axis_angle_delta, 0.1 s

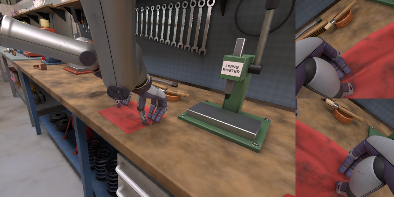R 510 -391 17, 8 5 -100, 84 -55 4, 17, tips 17 34 136, 24 67 137, 5 69 138, -13 70 134. L 603 -260 17, -2 -9 -100, -82 57 -3, 18, tips 16 -34 137, 24 -69 138, 5 -69 138, -13 -69 134. Camera 39 -472 274, 92 17 -36, 20 -98 5

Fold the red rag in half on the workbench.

right position: -0.3 0.2 -0.4; rotation: -0.60 -0.77 -0.22 0.3; gripper: 1.2; thumb: 0.0 0.2 0.0; index: 0.0 -0.3 0.0; middle: 0.0 -0.3 0.0; ring: 0.0 -0.5 0.0
left position: -0.3 0.2 -0.4; rotation: -0.69 -0.72 0.04 0.5; gripper: 0.9; thumb: 0.0 -0.4 0.0; index: 0.0 0.4 0.0; middle: 0.0 0.5 0.0; ring: 0.0 0.5 0.0
